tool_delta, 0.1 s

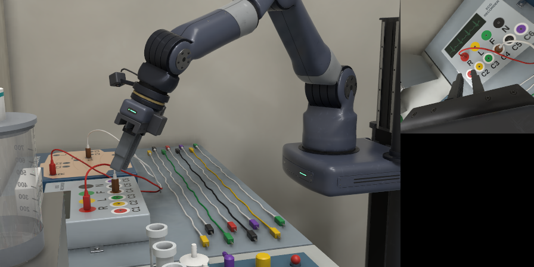R -152 233 892, -42 90 -5, 22 16 96, 21. Base. Camera 1237, 0 20 98, 100 2 0

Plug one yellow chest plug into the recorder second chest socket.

R481510476503480521500 B500500500
